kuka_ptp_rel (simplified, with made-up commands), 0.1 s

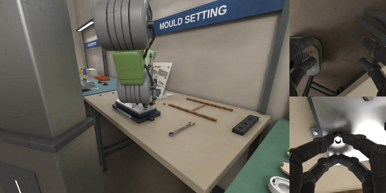R joints -9 -35 49 99 117 152 82, 352 -153 73, -1 0 -100, 72 69 -1, 6, tips 18 -10 146, 18 12 147, -18 5 145, -18 -4 145. L joints 45 6 41 65 121 147 -104, 406 527 100, 0 0 -100, 100 2 0, 70, tips 18 43 147, 18 -43 147, -18 -43 147, -18 43 147. Torso joints 760. Base. Camera -314 -347 325, 91 29 -29, 29 -96 -3

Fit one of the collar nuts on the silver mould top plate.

R: PTP_REL {A1 0.07, A2 -0.72, A3 -0.16, A4 0.76, A5 0.39, A6 -0.39, A7 12.42}
R: GRIP(0.0)
L: PTP_REL {A1 0.00, A2 0.02, A3 -0.12, A4 0.05, A5 0.10, A6 -0.12, A7 0.09}
L: GRIP(70.3)
